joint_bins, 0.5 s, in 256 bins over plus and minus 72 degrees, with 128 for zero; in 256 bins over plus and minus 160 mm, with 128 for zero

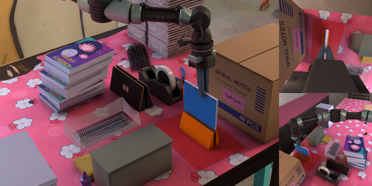R joints -49 84 -87 40 79 -83 45, 283 563 186, 7 8 -99, 71 -70 0, 6. Torso joints 614. Camera 1457 596 940, -82 -17 -54, -17 98 -4

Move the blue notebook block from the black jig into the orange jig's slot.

126 124 128 124 126 132 126 0 128
